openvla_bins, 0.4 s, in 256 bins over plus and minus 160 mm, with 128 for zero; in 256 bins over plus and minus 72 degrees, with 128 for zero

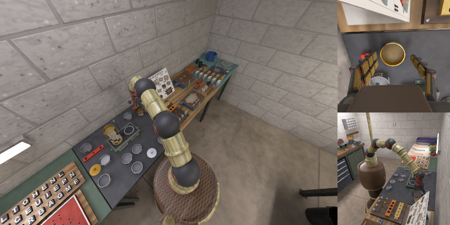R -294 -34 1158, 0 62 78, 76 51 -40, 96. Base. Camera 961, 0 -62 -79

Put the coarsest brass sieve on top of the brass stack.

126 128 128 128 128 128 185 128 128 128
